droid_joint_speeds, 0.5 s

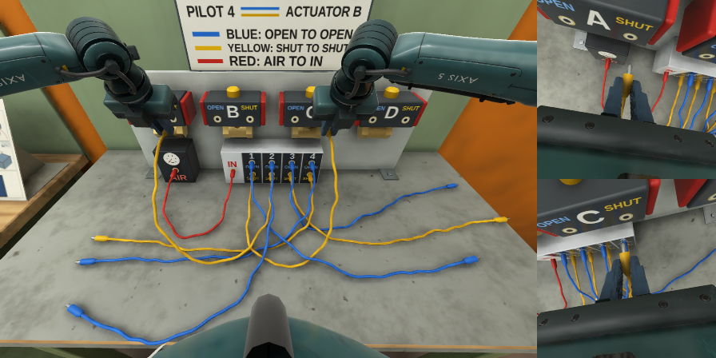R joints 108 36 -98 99 -102 77 -116, 565 -140 237, 50 0 -87, 1 -100 0, 12. L joints 110 50 -100 100 -100 74 -129, 566 240 238, 49 1 -87, -1 -100 -2, 12. Torso joints 357. Base. Head 0 42. Camera 113 0 492, 74 0 -67, 0 -100 0

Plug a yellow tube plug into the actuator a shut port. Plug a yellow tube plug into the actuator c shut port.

[-0.01, -0.02, 0.00, -0.06, 0.00, -0.02, -0.03, 1.00, -0.02, -0.03, 0.00, -0.06, 0.00, -0.02, -0.03, 1.00, 0.000, 0.000, 0.000, 0.000, 0.00, 0.00]
